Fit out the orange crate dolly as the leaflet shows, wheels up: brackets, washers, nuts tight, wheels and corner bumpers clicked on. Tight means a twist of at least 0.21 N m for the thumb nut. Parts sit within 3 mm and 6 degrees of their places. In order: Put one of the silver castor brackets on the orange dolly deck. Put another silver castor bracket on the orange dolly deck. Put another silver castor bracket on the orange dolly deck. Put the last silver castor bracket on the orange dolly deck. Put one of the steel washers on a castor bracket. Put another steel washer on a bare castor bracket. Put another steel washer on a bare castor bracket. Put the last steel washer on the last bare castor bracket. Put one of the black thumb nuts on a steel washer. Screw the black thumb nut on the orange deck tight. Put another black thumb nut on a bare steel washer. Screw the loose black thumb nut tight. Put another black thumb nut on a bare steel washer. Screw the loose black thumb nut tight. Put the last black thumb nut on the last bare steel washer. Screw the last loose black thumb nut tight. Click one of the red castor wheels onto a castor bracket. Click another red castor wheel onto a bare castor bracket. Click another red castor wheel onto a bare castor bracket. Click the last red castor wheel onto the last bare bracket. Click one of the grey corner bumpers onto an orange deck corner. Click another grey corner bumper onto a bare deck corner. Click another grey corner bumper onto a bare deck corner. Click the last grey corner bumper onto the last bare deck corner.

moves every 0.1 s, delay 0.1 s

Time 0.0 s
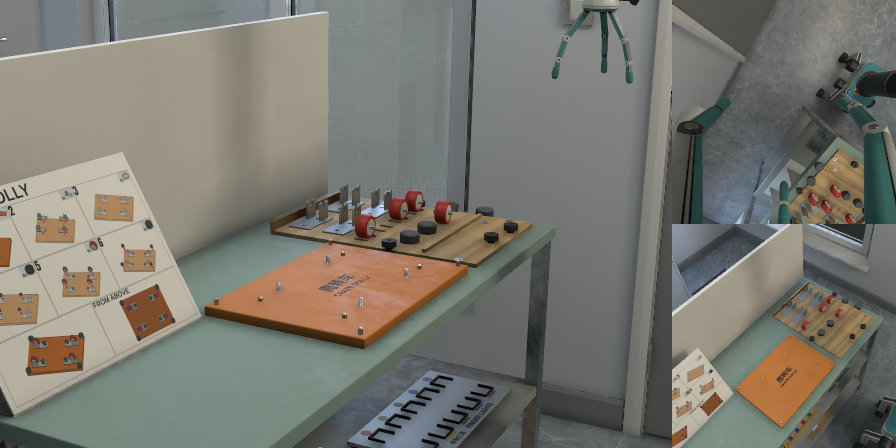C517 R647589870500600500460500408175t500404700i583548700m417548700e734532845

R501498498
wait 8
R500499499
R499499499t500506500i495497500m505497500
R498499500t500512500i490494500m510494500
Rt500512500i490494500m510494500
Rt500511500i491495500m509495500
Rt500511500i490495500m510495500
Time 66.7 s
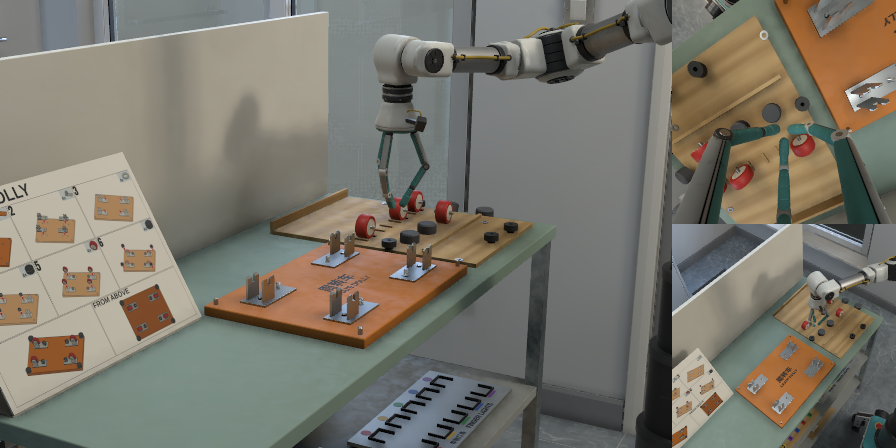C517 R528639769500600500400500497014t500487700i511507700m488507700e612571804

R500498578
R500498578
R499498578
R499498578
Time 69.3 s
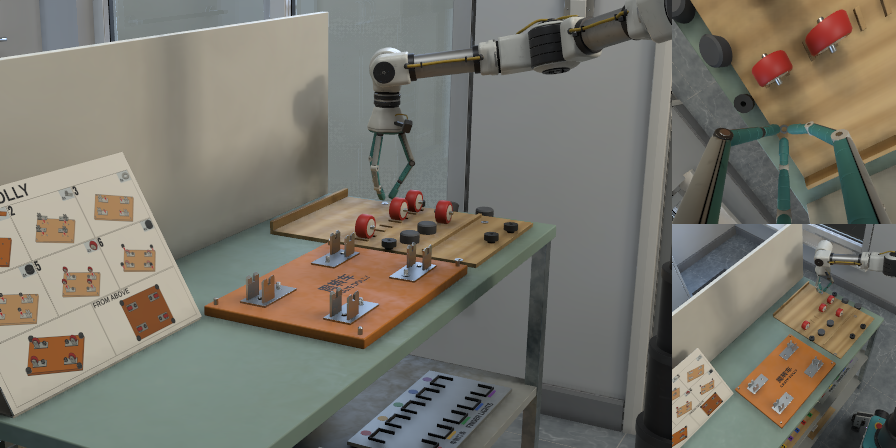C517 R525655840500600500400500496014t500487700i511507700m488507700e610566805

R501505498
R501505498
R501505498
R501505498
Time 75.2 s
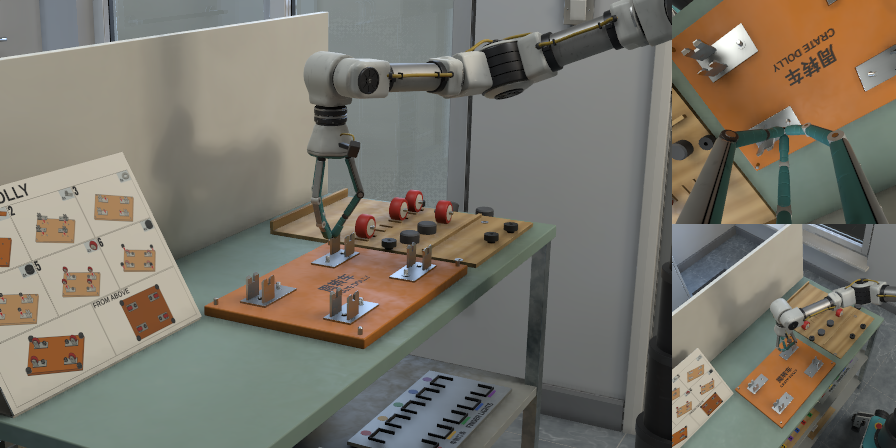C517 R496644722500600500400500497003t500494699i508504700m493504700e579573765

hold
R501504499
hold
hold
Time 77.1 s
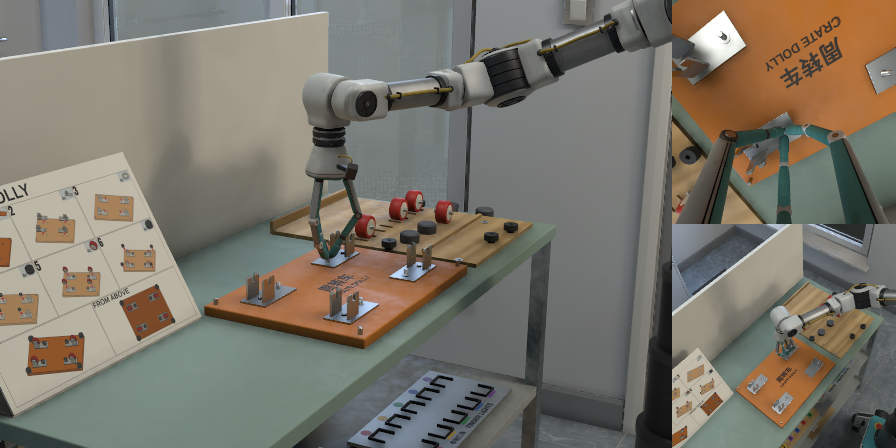C517 R495652721499600500400499498003t500494699i508504700m493504700e579576761

Rt500497500i500500499m499500499
Rt500492500i505503499m495503499
Rt500491501i506503500m494504500
Rt500495501i505503501
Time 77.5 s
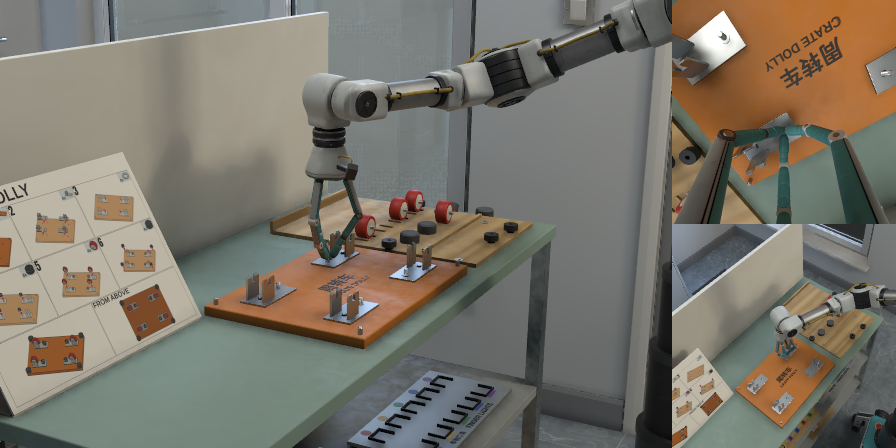C517 R495652721499600500400499498007t500490699i508505699m492505699e579576761

R501497499t500499500
R501488499
R503477500500498500500
R514469501498492501500
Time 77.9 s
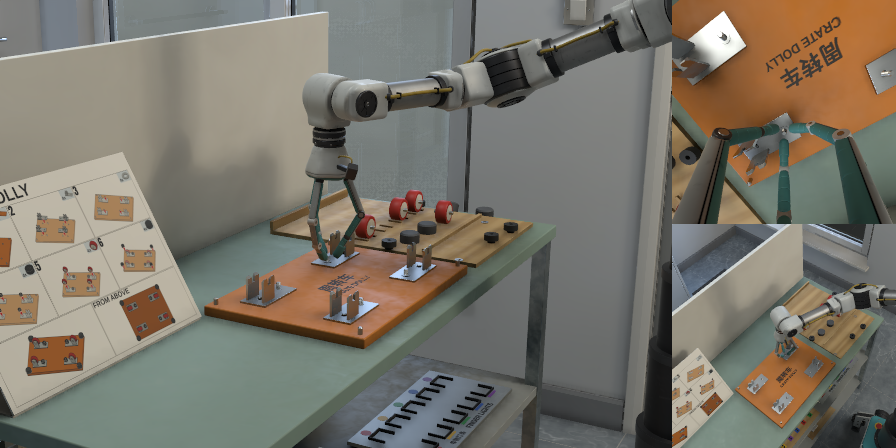C517 R496652721500600500400500498017t500485699i513508700m487508699e579576761

R530468503497484502500t500497500i502501500m497501500
R548476506495475503500t500491500i507504500m493504500
R562485508494468504500t500486500i511507500m488507500e543506562
R569493509493463505500t500487500i511507500m489507500e551506564
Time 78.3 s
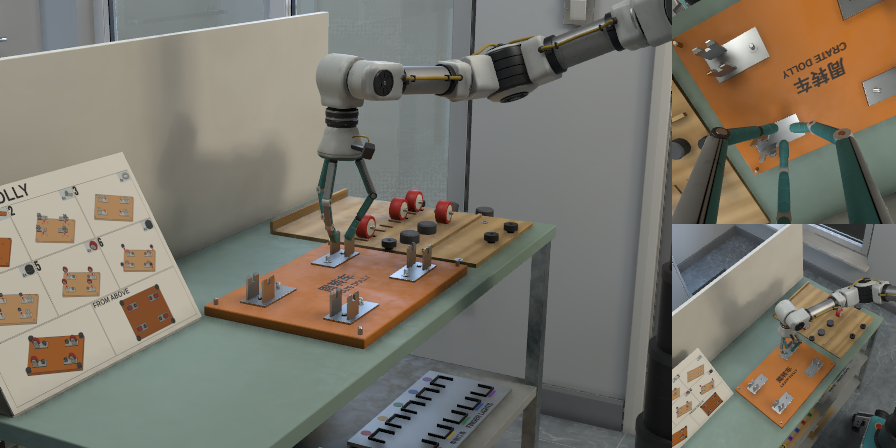C517 R502643722497600498401497484024t500481699i516509700m484509699e584575771

R573497509493461506500t500493500m493504500
R574499508493460507500
R574499507493460508500
R574500507494461509500
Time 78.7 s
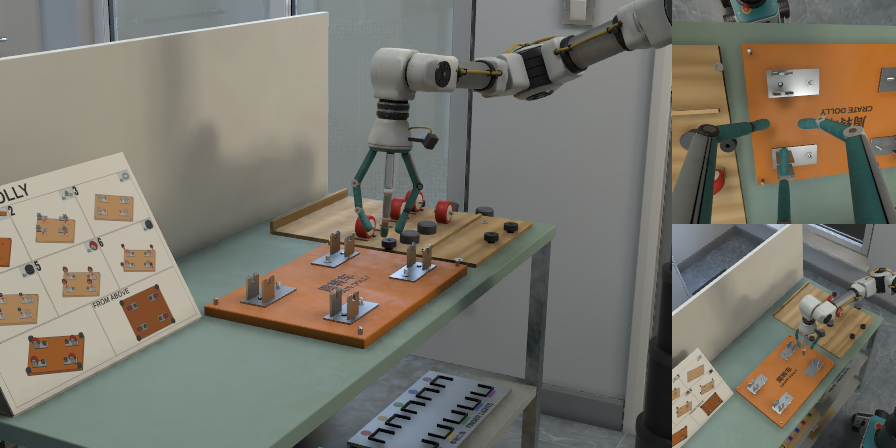C517 R524641726493599488417488446049t500469699i527516700m473516699e600577791

R572502507495462510500
R563510506496467509500
R550518504496473507500
R532524502498483504500
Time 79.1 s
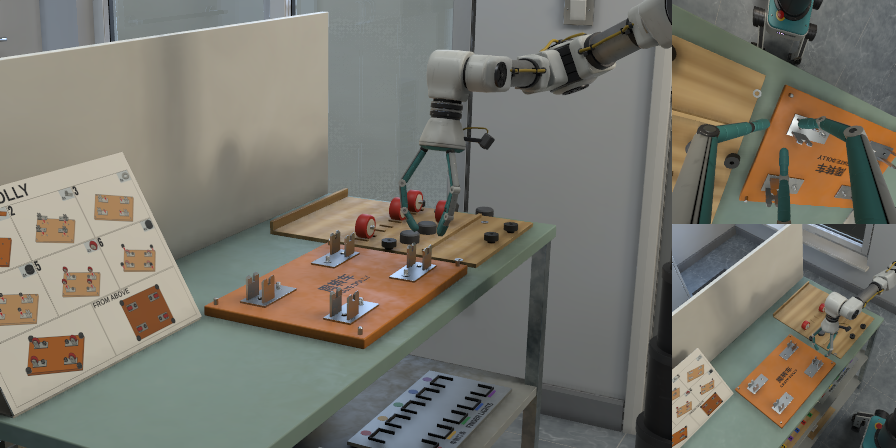C517 R549643728489597478451475416050t500469699i527516700m473516699e624576808

R517525501499491502500
R507518500
hold
hold
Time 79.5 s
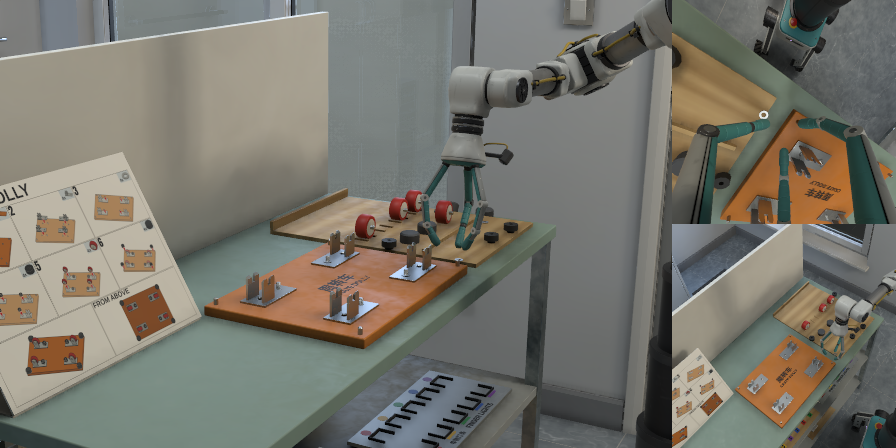C517 R555650729489596475462473412050t500469699i527516700m473516699e629577809

hold
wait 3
R501500498
R502502498
R502504498
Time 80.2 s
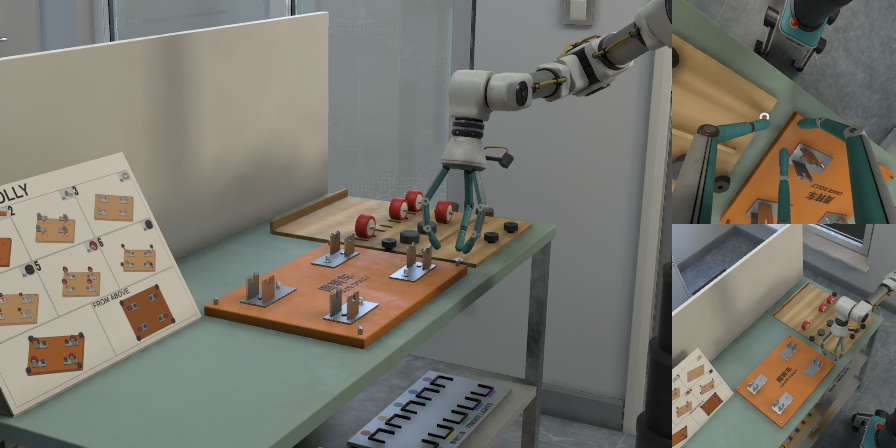C517 R555651729489596475462473412050t500469699i527516700m473516699e629578809

R502505498
R501506498
R501506499
R501507499
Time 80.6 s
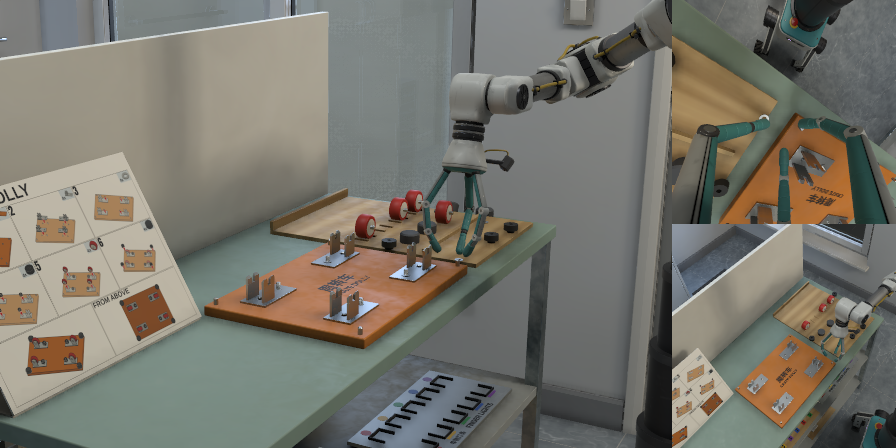C517 R555652729489596475462473412050t500469699i527516700m473516699e629578809

R501507499
R501507499
R500506499
R500506499
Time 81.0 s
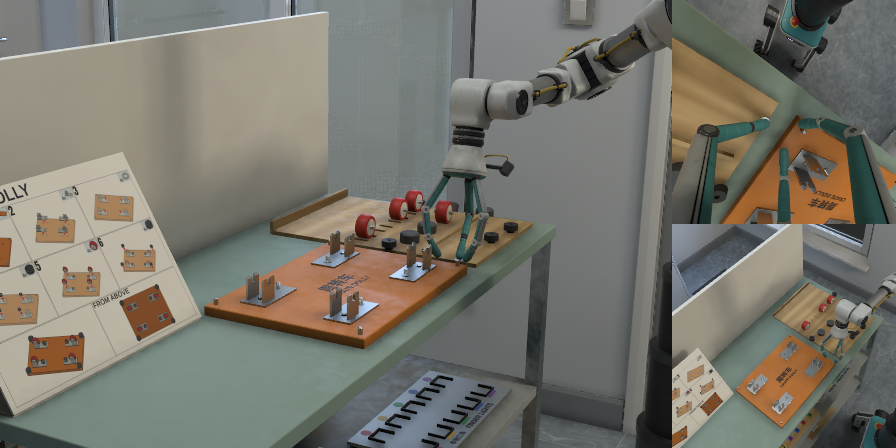C517 R555655729489596475462473412050t500469699i527516700m473516699e630579809

R501498499
Rt500498501
hold
hold
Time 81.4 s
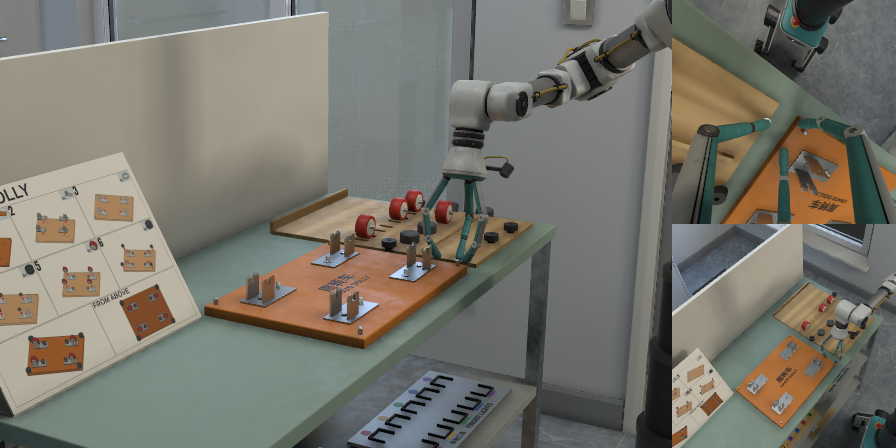C517 R555655729490596475462473412049t500469699i527516700m473516699e630580808

hold
hold
R500500499
R501501499
R501501500
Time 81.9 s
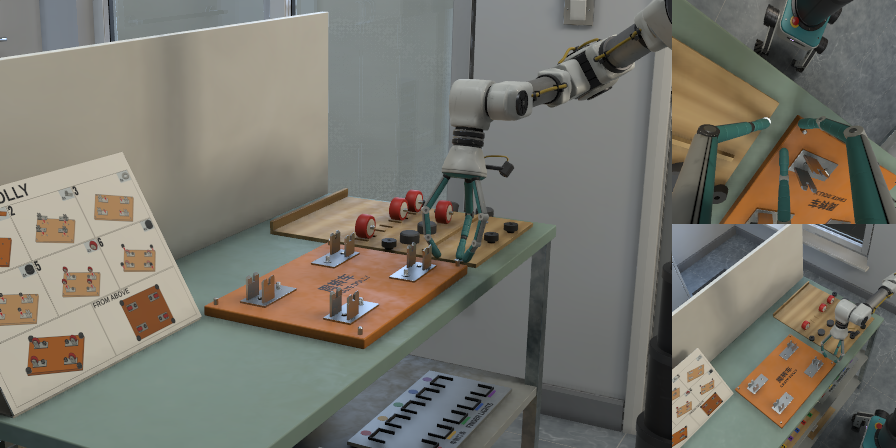C517 R555655729489596475462473412050t500468700i527516700m473516699e630579809

R503500502
R504500505
R504500507t500499500
R505500508
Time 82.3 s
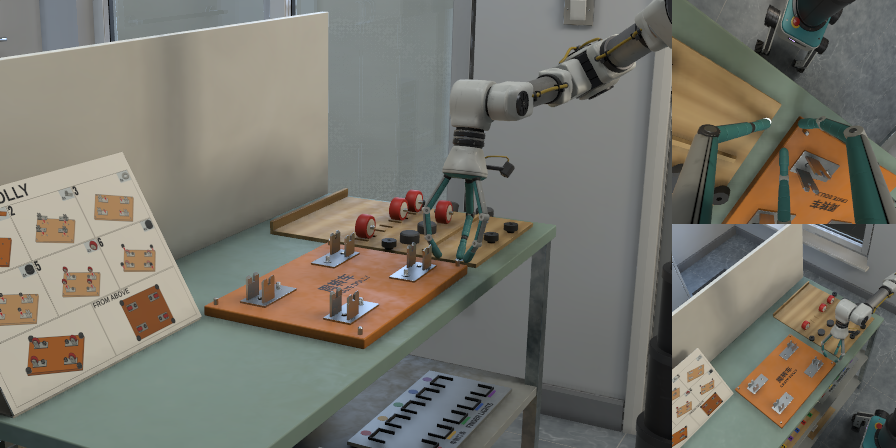C517 R555655730489596475462473412049t500470699i527516700m473516699e630579809

R505499508
R504499506
Rt500498500
Rt500498500
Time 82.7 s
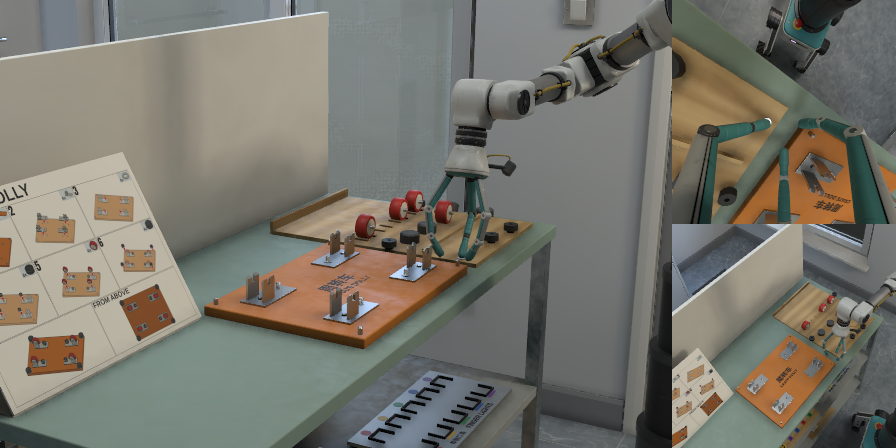C517 R557655733489596475461473412049t500470699i527516700m473516699e633578811

hold
hold
Rt500498501
hold
R500500499
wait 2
R501493500
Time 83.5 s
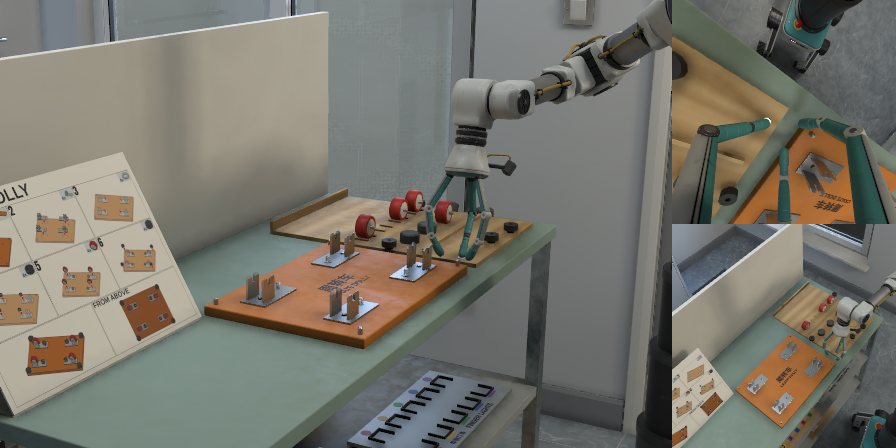C517 R557655733489596475462473412050t500469700i527516700m473516699e633578811

R501487501502500499500t500502500i497498500m502499500
R504485506510503495500t500509500i492495500m507496500
R506488511519506491500t500513500i489493500m510494500
R507495513521506490500t500513500i489493500m510494500
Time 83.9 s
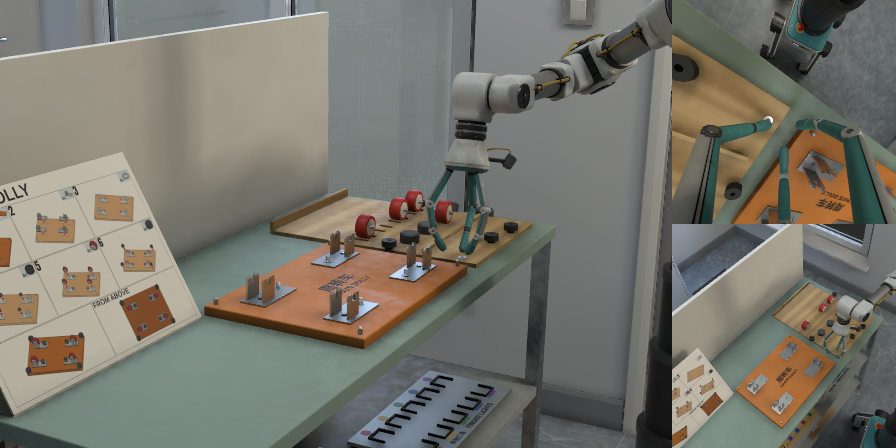C517 R557652735492598480460479411038t500475700i521513700m478513699e632577811

R505501511518505492500t500506500i495497500m509495500
R504503507511503495500t500505500i496498500m504498500
Rt500503499i497498499m502499499
Rt500508497i490494496m507496497
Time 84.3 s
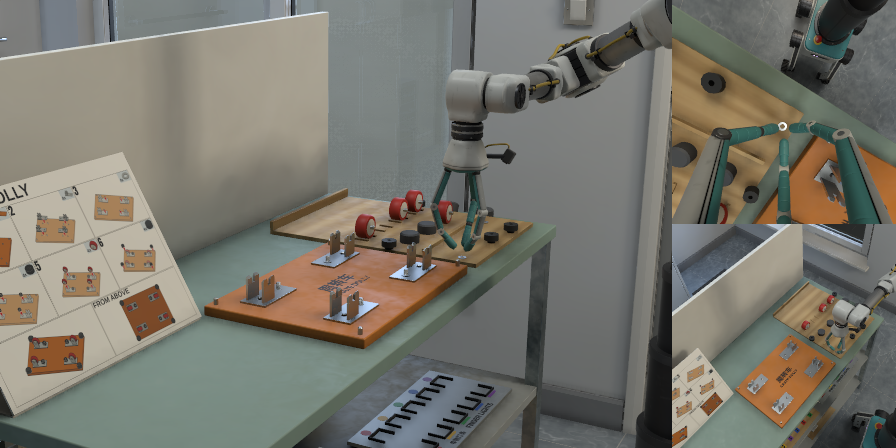C517 R559653739499600498454498411017t500485700i513507700m487508699e623578807

Rt500501500i499500500m501499500
R500499499
hold
hold
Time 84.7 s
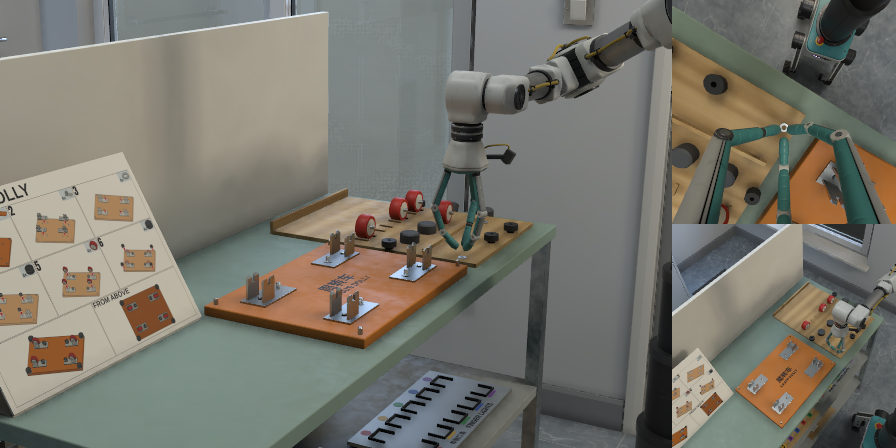C517 R559653740500600499454499411013t500487699i511507700m489506699e623578806

hold
R501501499
R502503499500501500500
R502505499
R501505499
R501506499
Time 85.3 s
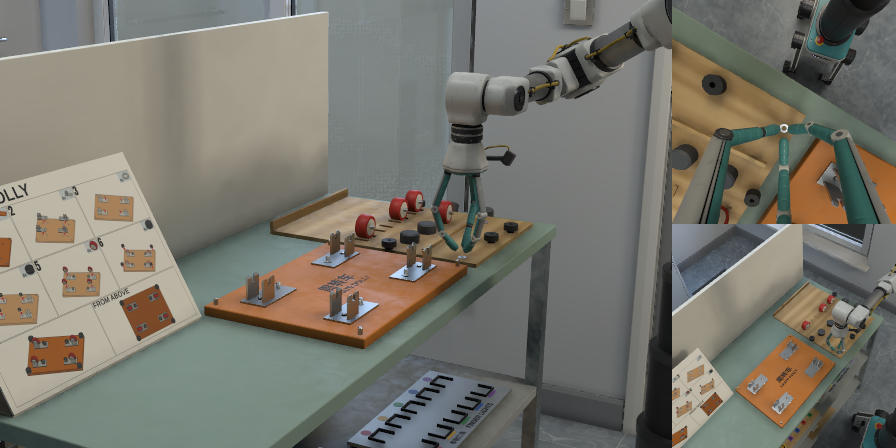C517 R560654740500600499453499412013t500487700i511507700m488506699e623579806

R500506498
R501506498
R501506498
R501506499
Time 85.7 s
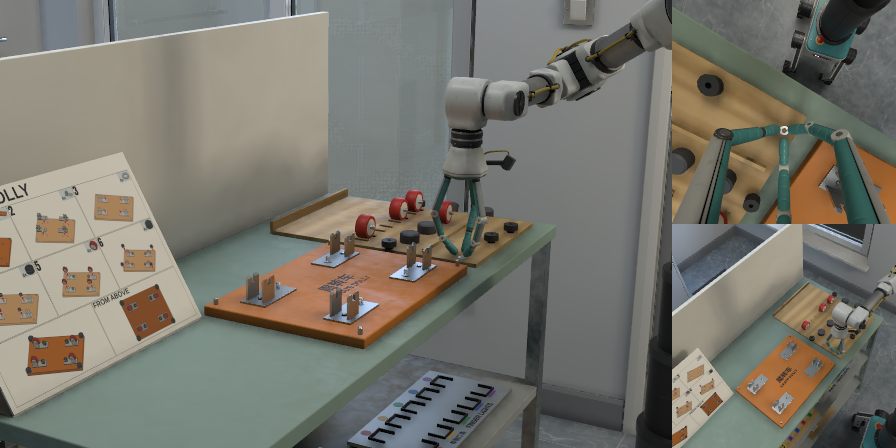C517 R560656740500600499453499412013t500487700i511507700m488506699e623580806

R501506499
R500506499
R500499499
hold
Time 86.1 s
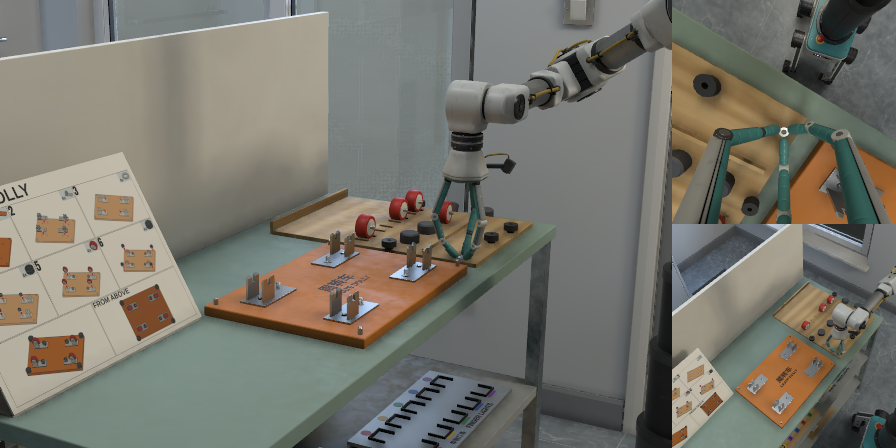C517 R560657740500600499453499412013t500487699i511507699m488506699e623580806

hold
R501499499i501500500
Rt500499500
hold
R501500499
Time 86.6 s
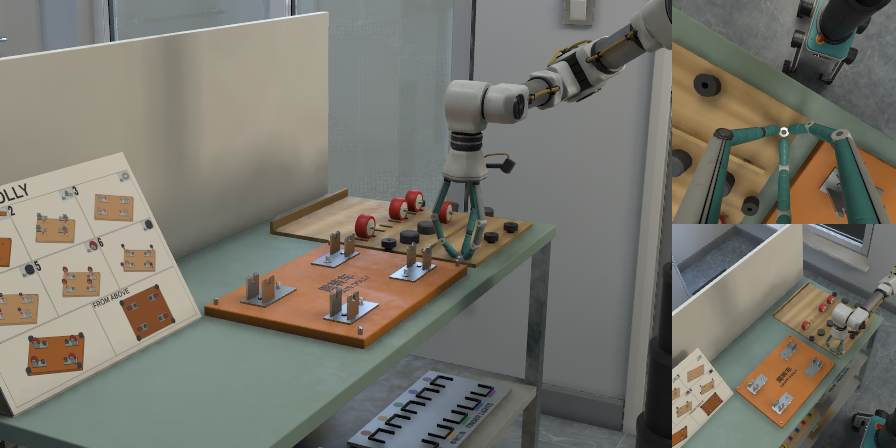C517 R560657740500600499453499412014t500487699i512507699m488506699e623580806

R501501499
R501503499t500504500i496498500m504498500
hold
Rt500504500
Rt500504500i496498500m504498500
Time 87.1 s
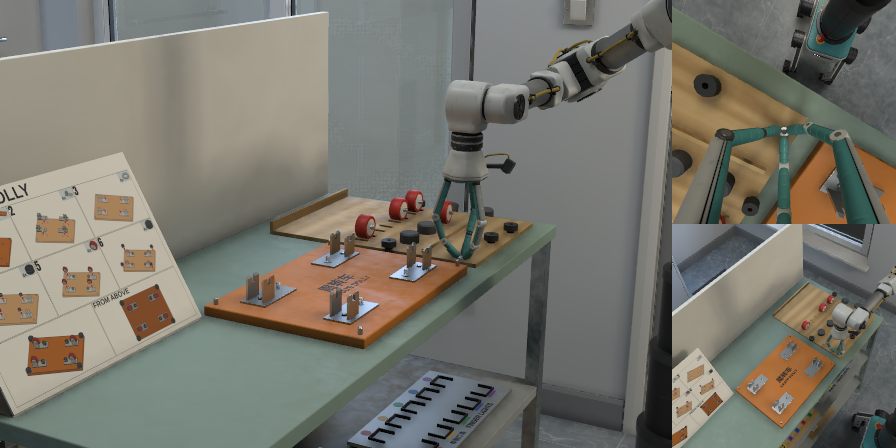C517 R560657740500600499453499412008t500489699i509505699m492505699e623580806

Rt500504500
Rt500504500i496498500m504498500
Rt500500501i496498500m504498500
Rt500499500
Rt500503498i495498498m504498498
Rt500508497i491495496m509495496
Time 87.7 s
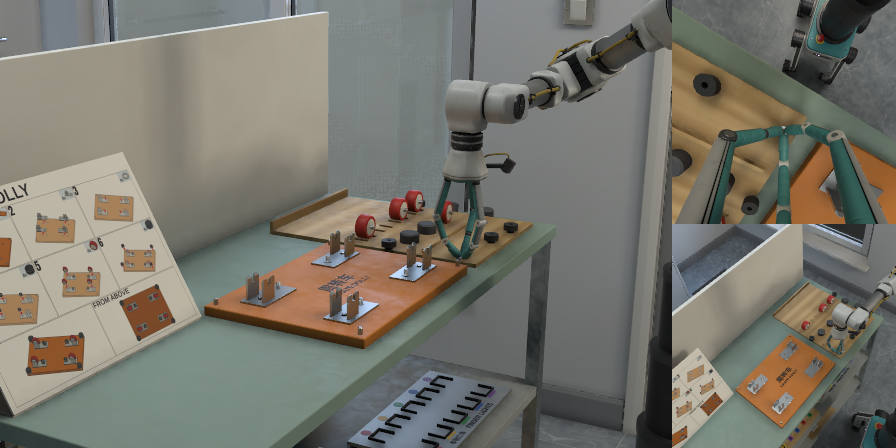C517 R559657740499600499453499412003t500491699i508503700m494503700e623580806

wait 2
R501501499
R501499499
R501494499
R501487499
R501484499
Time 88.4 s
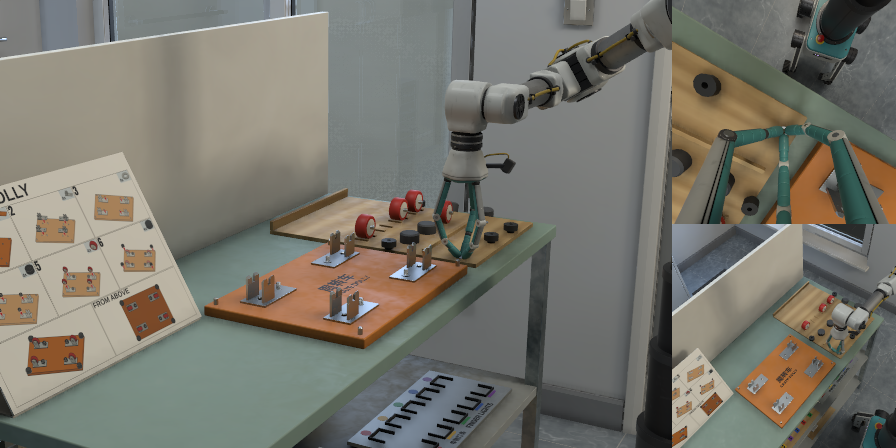C517 R560657740500600499453499412003t500492699i507504699m494503699e623580806

hold
hold
hold
hold
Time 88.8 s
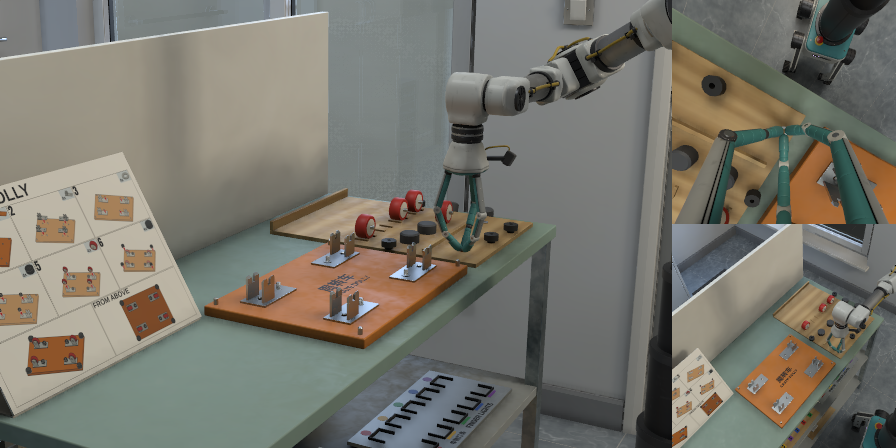C517 R560654740500600499453499412003t500492699i507504699m494503699e623579806

hold
R500486499
R499474497
R490464490
R480463479
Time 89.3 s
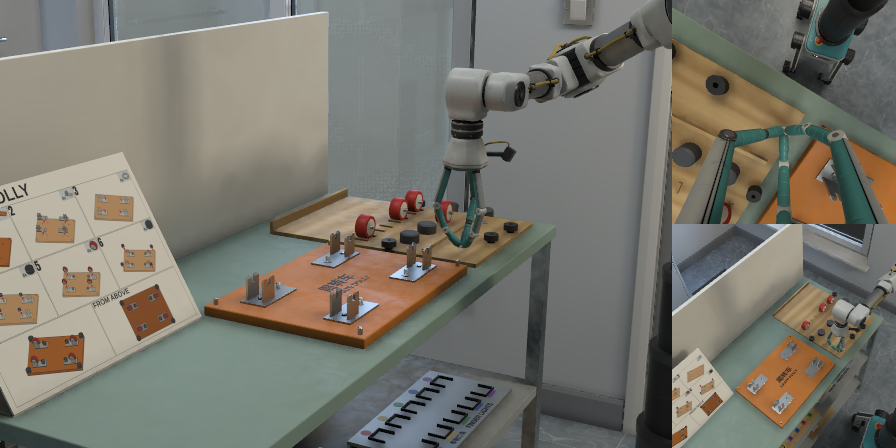C517 R559650740500600499453499412003t500492699i507504699m494503699e622578806

R465472467501500500500
R454483457
R449492448
R449496443
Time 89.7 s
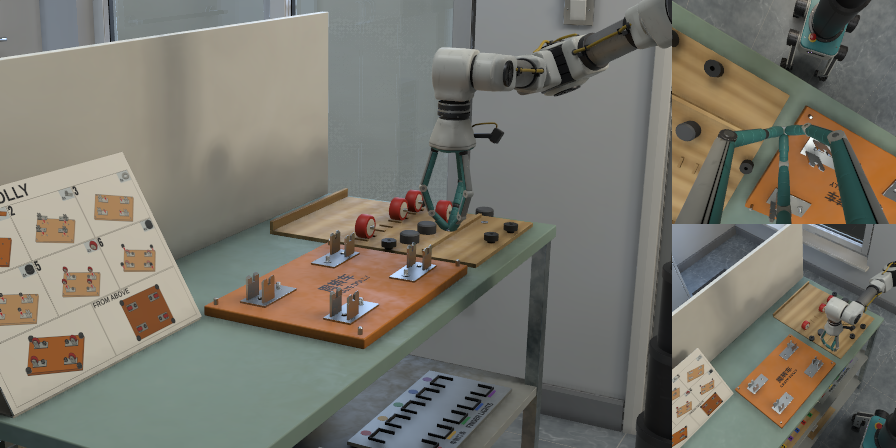C517 R550641732500600500453500412003t500492699i507504699m494503699e610577800

R452498439
R456498436
R459498434
R463499432e458496441
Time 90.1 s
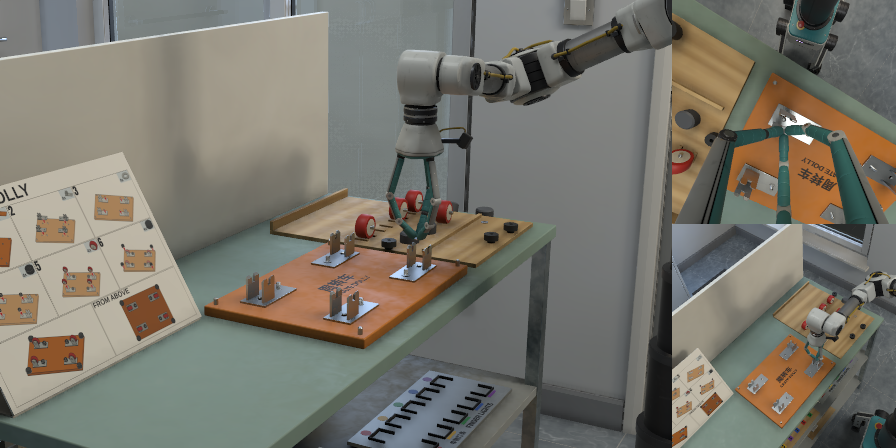C517 R535641713500600500453500412003t500492699i507504699m494503699e593579782

R465499431
R466499430
R466498430500501501500
R467499431
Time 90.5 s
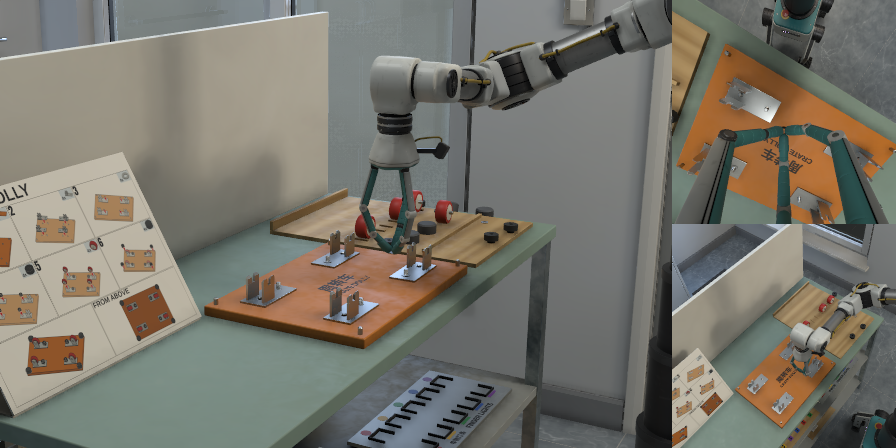C517 R523641691500600500453500412003t500492699i507504699m494503699e580577762

R470504435
R474510443
R482517460
R490521477
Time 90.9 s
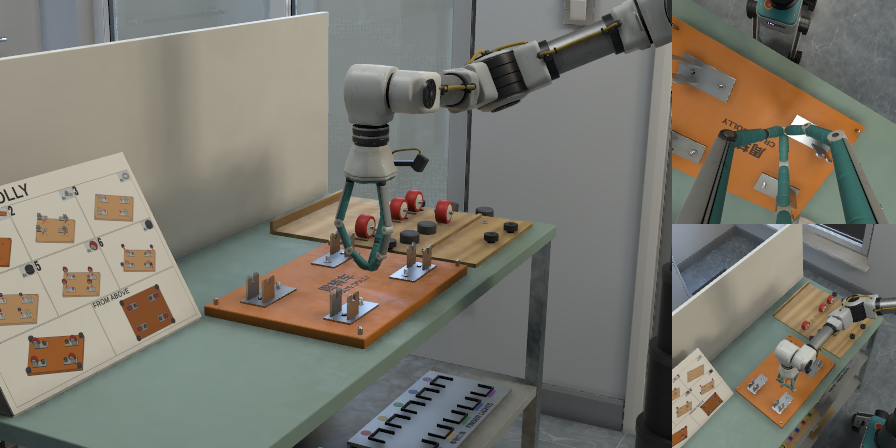C517 R512643668501600501452501412003t500492699i507504699m494503699e572574735

R496517490
hold
hold
hold
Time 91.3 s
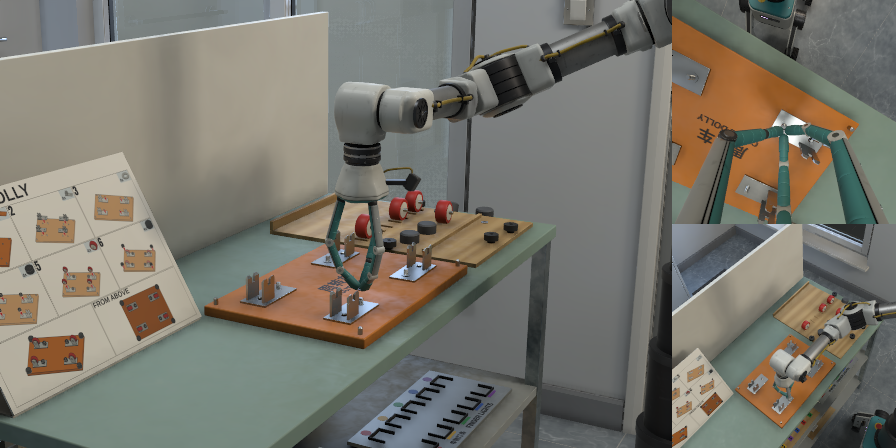C517 R510648664500600500452500412003t500492699i507504699m494503699e573576732

hold
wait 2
R501503499
R501507498
R501509498
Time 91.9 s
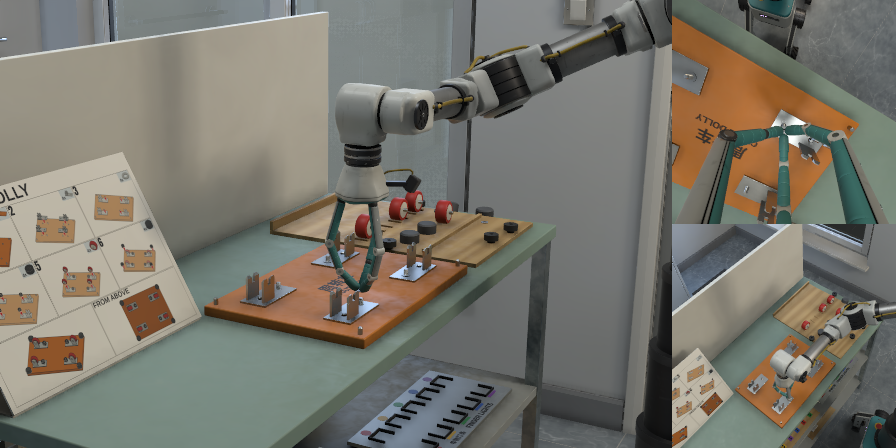C517 R510648664500600500452500412003t500492699i507504699m494503699e573576732

R501508498
R501508499
R501507499
hold
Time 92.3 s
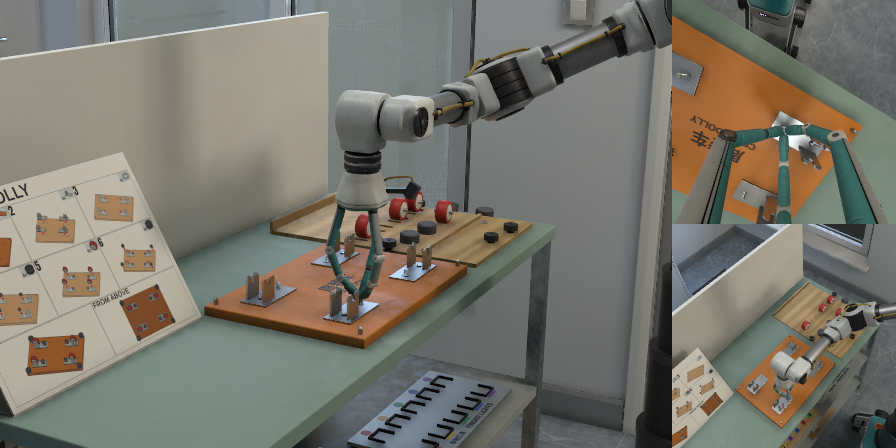C517 R510651664500600500452500412003t500492699i507504699m494503699e573577731

hold
hold
Rt500507498
Rt500503498i494497497m505497497
Rt500497500i501501499m499501499
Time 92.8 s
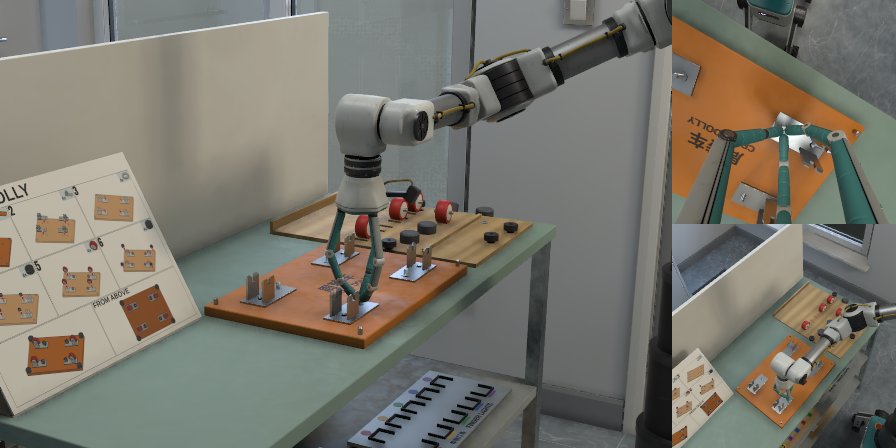C517 R510652664500600500452500412003t500492699i507504699m494503699e574578731

Rt500493500i505503500m494504500
Rt500493501i506504501m493504501
Rm495503501
R501497499
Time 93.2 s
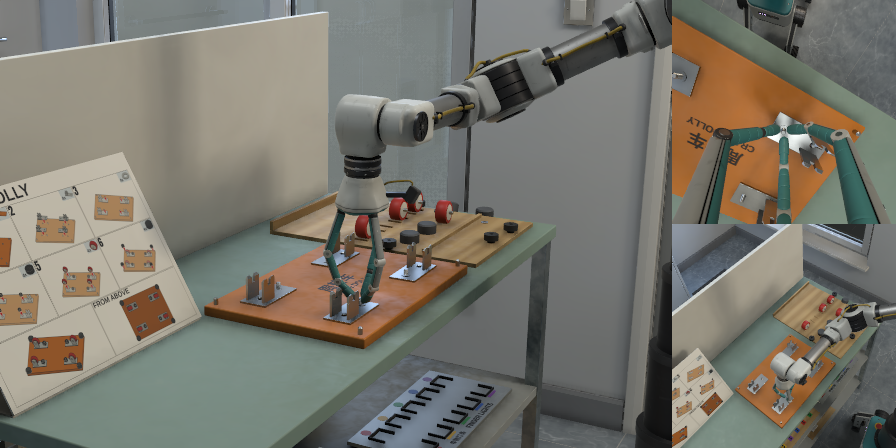C517 R510652664500600500452500412014t500486699i511507699m489506699e574578731

R501486499
R502474502
R507465513500498500500e496487521
R515464527500497499500i499499500m501500500e500489538
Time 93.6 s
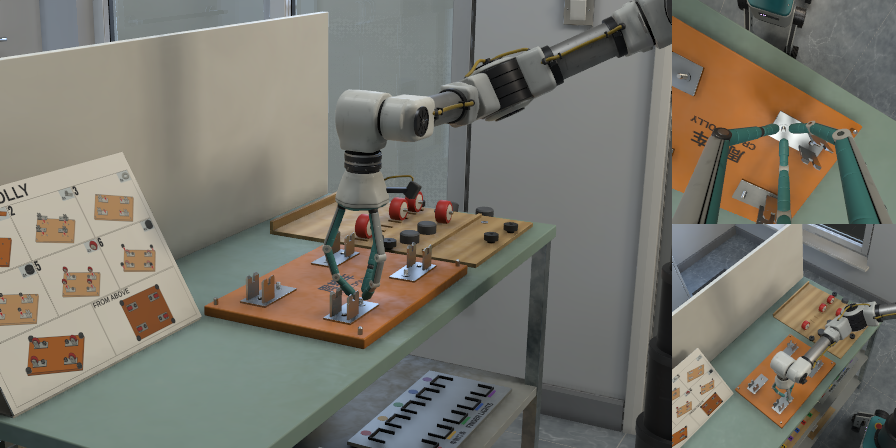C517 R510649664500600500452500412017t500485699i513508700m487507700e573577732

R524472545500495500500t500505499i494496498m506497498
R531483559500493499500t500502500i499499500m501499500
R536492567500492499500t500504499i495497499m504497499
R537497571500492499500t500498501i502501501m498501501
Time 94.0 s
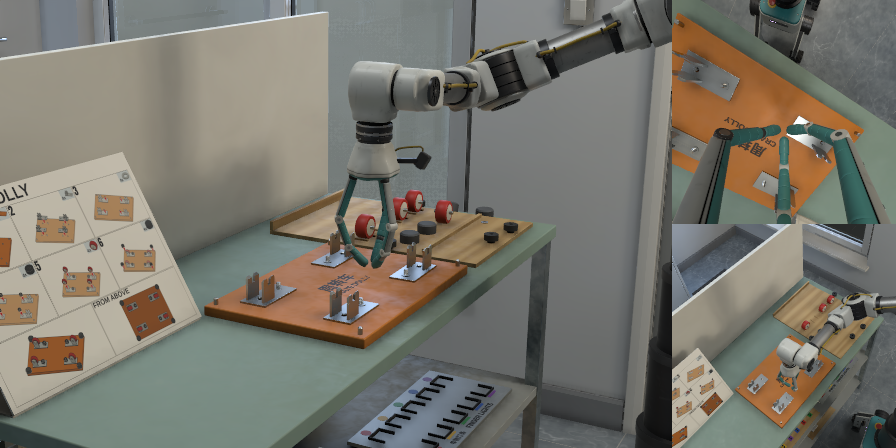C517 R516640676499600500456500410010t500488699i510505699m491506699e574575747

R538498571500492499500
R538499571501492499500
R538499570501492499500
R538499570501492499500e544493564
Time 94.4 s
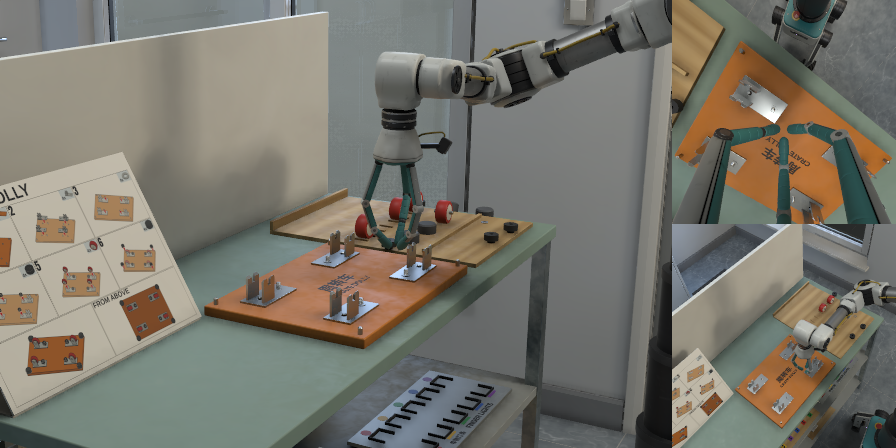C517 R527639699500600500465499406013t500486700i511506700m489506699e585577771

R537499570500492500500e548490562
R538499570500492500500
R538499570500492499500
R538499570501492499500
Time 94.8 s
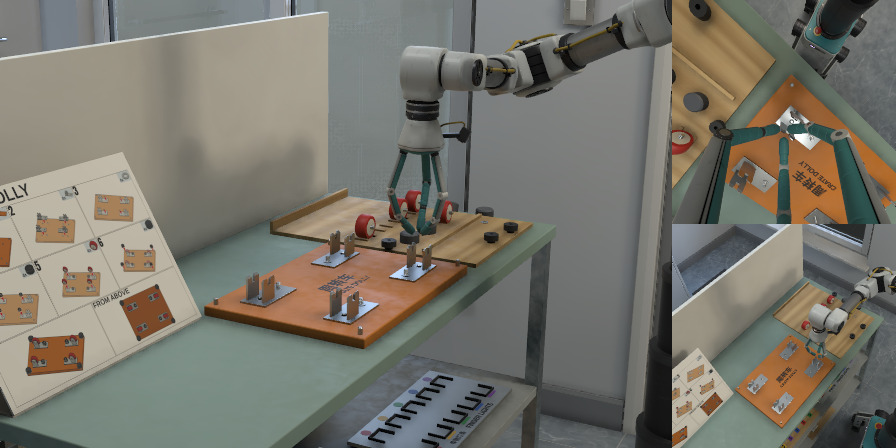C517 R538639723499600500473499404013t500486700i511506700m489506699e599575792

R538499570501492499500
R538499570501492499500
R537498570500492500500
R537498570500492500500
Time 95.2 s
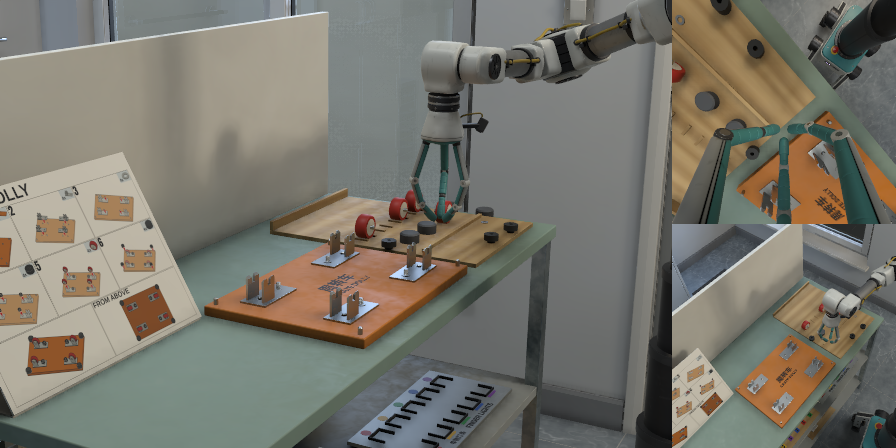C517 R550640746500600500482500402013t500486700i511506700m489506699e618570808

R538498570500492500500
R538498570501492500500
R538499570501492499500
R537499570501492499500
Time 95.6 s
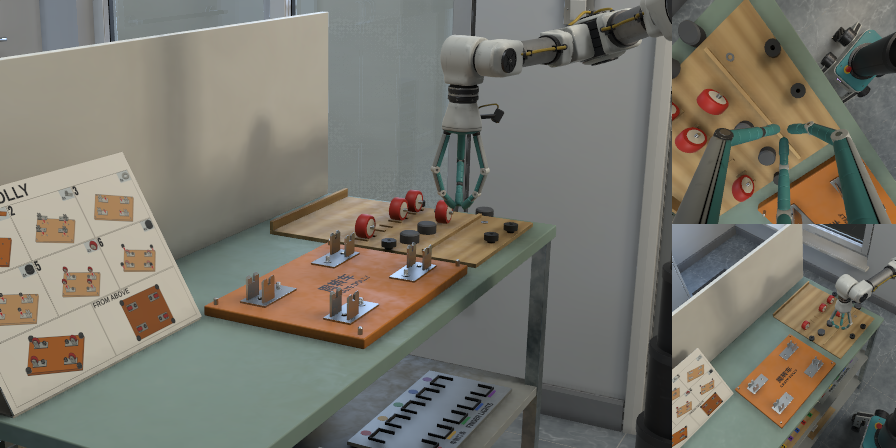C517 R561639769500600499491499400013t500486700i511506700m489506699e638562819

R536502569500492499500
R535507565500492500500
R529517553500494500500
R522527540501495500500
